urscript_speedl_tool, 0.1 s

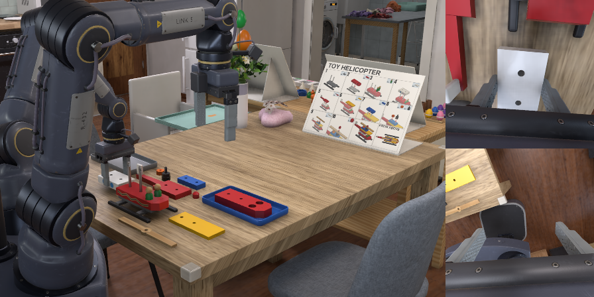R -16 335 1125, 0 100 0, 50 0 -87, 110. L -323 658 1660, 0 100 0, -71 -1 -71, 63. Base. Camera 693, 0 32 95, 100 0 0

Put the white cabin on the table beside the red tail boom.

speedl(in_tool([0.000, 0.000, 0.000, 0.00, 0.00, 0.00]), a=5) # right
rq_move(0) # right
speedl(in_tool([0.002, 0.008, 0.004, 0.00, 0.00, 0.00]), a=5) # left
rq_move(131) # left
set_base([0.000, 0.000, 0.00])
